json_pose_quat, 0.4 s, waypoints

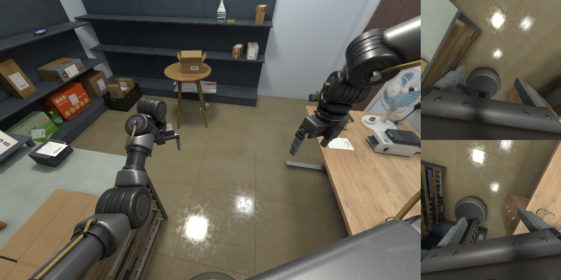R 387 -438 296, 0 0 -100, 0 -100 0, 110. L 633 27 167, 0 0 -100, 0 -100 0, 110. Base. Head -17 45. Camera 128 -25 699, 68 -20 -71, -29 -96 0
{"right": {"position": [0.387, -0.438, 0.296], "rotation": [0.001, -1.000, 0.000, 0.000], "gripper": 0.110}, "left": {"position": [0.633, 0.027, 0.167], "rotation": [0.001, -1.000, 0.000, 0.000], "gripper": 0.110}, "base": [0.000, 0.000, 0.000], "head": [-0.292, 0.788]}

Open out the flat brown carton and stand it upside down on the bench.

{"right": {"position": [0.388, -0.437, 0.297], "rotation": [0.000, -1.000, 0.000, 0.000]}, "left": {"position": [0.632, 0.029, 0.167], "rotation": [0.000, -1.000, 0.000, 0.000]}, "base": [0.000, 0.000, 0.244]}
